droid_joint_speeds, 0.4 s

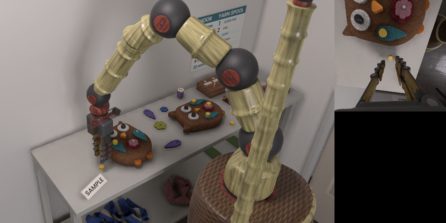R joints -11 29 26 95 0 30 -77, 585 107 77, 0 0 -100, -100 5 0, 33. Torso joints 249. Base. Camera -203 863 1085, 45 -67 -59, -80 -59 7

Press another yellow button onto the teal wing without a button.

[0.00, 0.02, 0.01, -0.01, 0.00, -0.02, 0.00, 0.75, 0.000, 0.000, 0.000, 0.000]
